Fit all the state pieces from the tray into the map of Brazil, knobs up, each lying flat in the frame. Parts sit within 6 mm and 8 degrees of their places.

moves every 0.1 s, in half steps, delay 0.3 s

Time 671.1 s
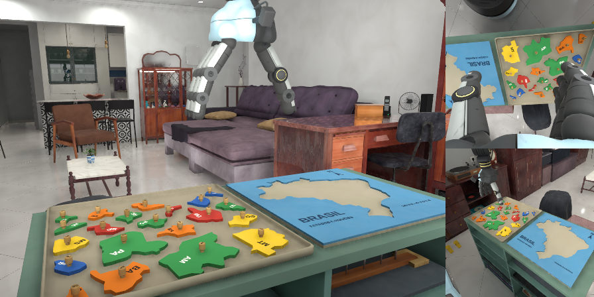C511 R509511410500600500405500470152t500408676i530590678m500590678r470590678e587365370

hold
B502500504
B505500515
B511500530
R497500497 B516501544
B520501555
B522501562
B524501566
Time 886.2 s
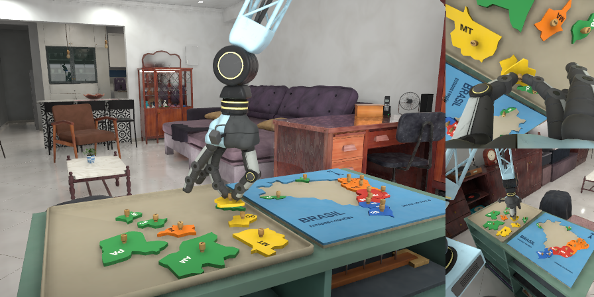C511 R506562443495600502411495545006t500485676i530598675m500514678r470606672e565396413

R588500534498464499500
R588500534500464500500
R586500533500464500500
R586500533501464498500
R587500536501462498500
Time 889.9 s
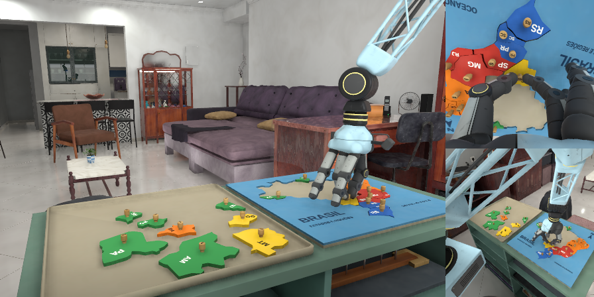C511 R582573471495600496421493440008t500483676i530599675m500515678r470606672e640411431

Rt500495500i500501499m500505500r500501500
Rt500493500i500514492m500506500r500508495
Rt500493500i500516490m500504500r500515489
Rt500494500i500516489
R500492500t500495500i500513490
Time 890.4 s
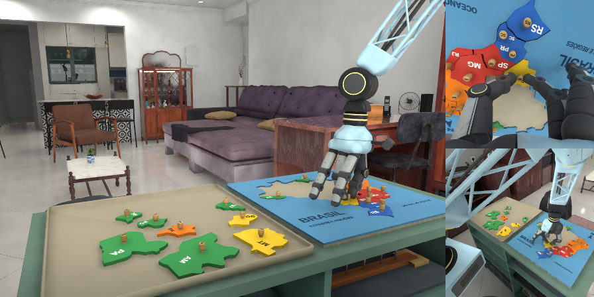C511 R582573471495600496421493440014t500481676i530599675m500518678r470606672e640411431

R500478500i500511491r500508493
R497466497500502500500t500501500i500508494
R489462495500504500500t500503500
R470470489498506499500
R444480478498508499500
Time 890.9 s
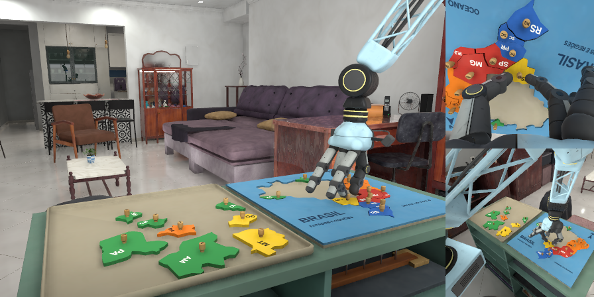C511 R582570471495600496420493440024t500473676i530621660m500521678r470621660e640409430

R424490468500508500500
R413496462500508500500e433488506
R407498463500508500500e429492507
R405500462500510500500e424494508
R406500460500510500500e423494505
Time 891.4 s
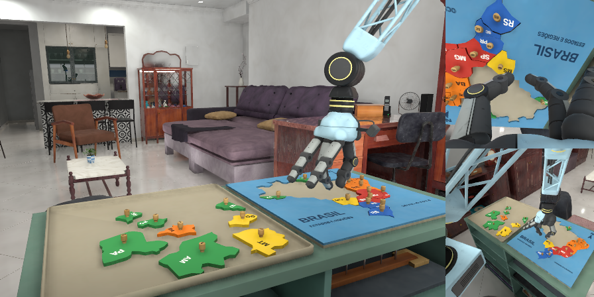C511 R569564465495600496417493445021t500476676i530624657m500521678r470624657e632403427

R408500461500508500500e424496503
R407500463500508500500e425498500
R407498463500508500500e423498497
R407500463502508501500e423502497
R407506463502508501500
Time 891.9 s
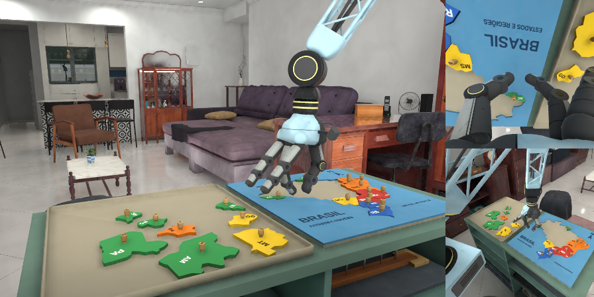C511 R544564455495600496412494452021t500477676i530624657m500521678r470624657e612401429

R413510464500508500500
R422512467500508500500
R439512475500508500500
R457512482500506500500
R478508491499504502500
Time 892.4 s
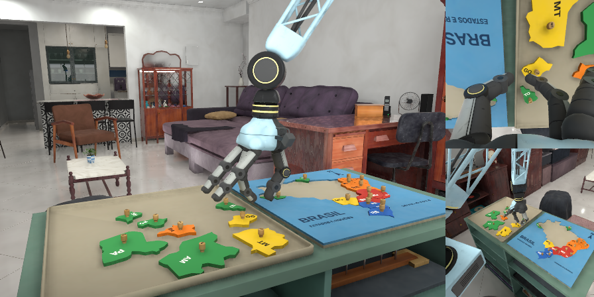C511 R520565445495600497409495460021t500477676i530624657m500521678r470624657e590402428

R491502495
hold
R500500500
hold
R500506500
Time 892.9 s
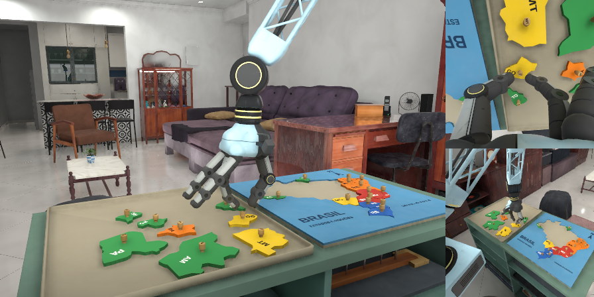C511 R511567442495600497407494463021t500477676i530624657m500521678r470624657e581404427

R497518497
R495526496
R498524499
R502516501
hold
hold
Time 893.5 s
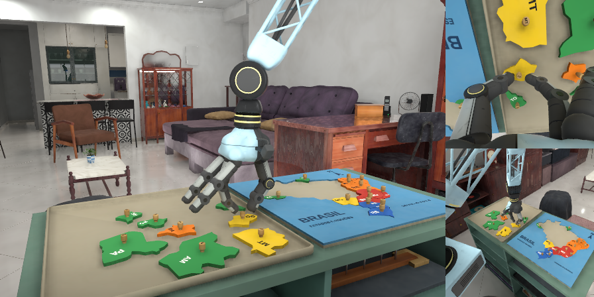C511 R511571441495600497407494463021t500477676i530624657m500521678r470624657e578407429

hold
R500500500t500503500m500496500
Rt500505500m500495500
Rm500495500
Rt500505500m500495500
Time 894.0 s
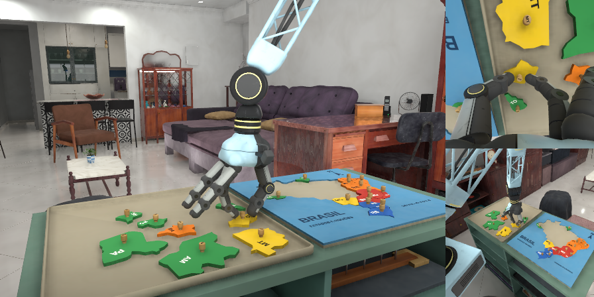C511 R511573441495600497407494463020t500477676i530624657m500521678r470624657e578408429

Rt500505500m500496500
Rt500502500m500497499
Rt500505498i500498502m500491496r500496504
Rt500509496i500494505m500484493r500493506
R500492500t500510495i500491508m500483492r500493506
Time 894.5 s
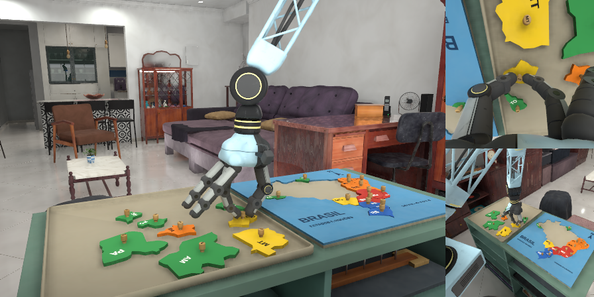C511 R511573441495600497407494463009t500483676i530624657m500515678r470624657e578408429

R500476500t500511496i500492507m500483493r500492506
R502462501500504500500i500492506r500492506
R506456502500512500500t500510496i500492506r500492506
R513462506500522500500r500492505
R523472513500530500500i500498501r500492505
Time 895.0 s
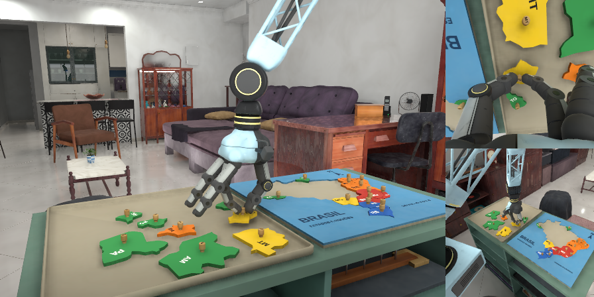C511 R511570441495600497407494464006t500484675i530616664m500513677r470616665e579406428

R532484518500536500500e517480486
R538494520500538500500r500493504e516486490
R539498523500538500500i500497502
R539498523500538500500i500495503
R540500521500538500500r500497501
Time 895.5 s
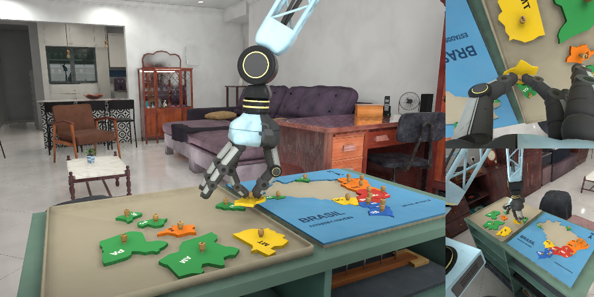C511 R517562444494600499401494488006t500484675i530607670m500513677r470605672e583399423

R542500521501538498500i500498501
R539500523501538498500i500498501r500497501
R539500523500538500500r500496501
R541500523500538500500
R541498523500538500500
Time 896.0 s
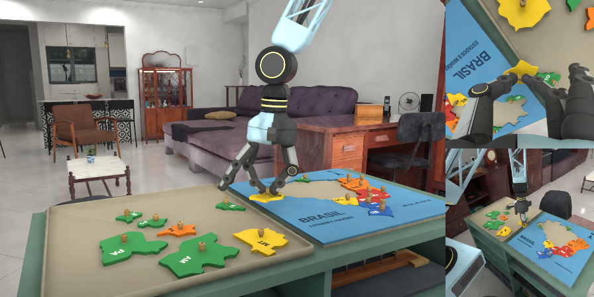C511 R527562451494600501403494524006t500484675i530603673m500513677r470598675e586395420

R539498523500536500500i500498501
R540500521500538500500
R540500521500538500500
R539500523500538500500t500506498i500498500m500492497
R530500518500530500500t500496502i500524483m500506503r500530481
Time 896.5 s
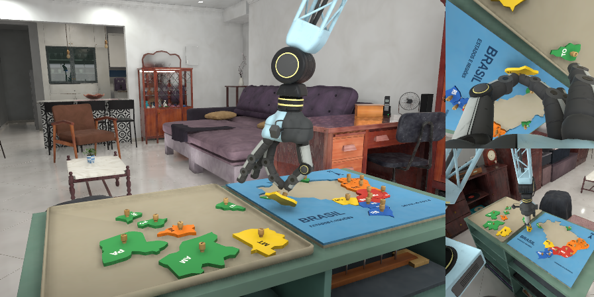C511 R539562457495600503420494560000t500488674i530601674m500506675r470594676e588393418

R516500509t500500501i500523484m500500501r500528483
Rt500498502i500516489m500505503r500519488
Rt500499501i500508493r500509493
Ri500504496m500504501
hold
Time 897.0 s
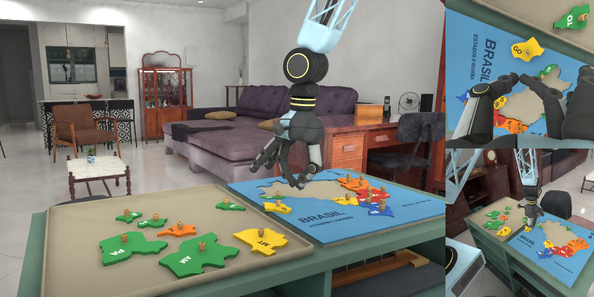C511 R545562461495600504434494575000t500486675i530620661m500509677r470619662e589392417

hold
R500500500500502500500
hold
hold
R490506497500506500500t500496500m500503500
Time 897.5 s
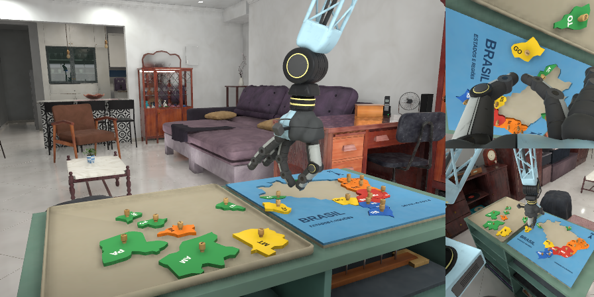C511 R545562461496600504434494575004t500485676i530624657m500513678r470625657e589392417

R478512491500516500500t500493500m500507500
R459510483500524500500t500492500m500508500
R448502480503528499500
R455498484503526499500
R469498490500520500500
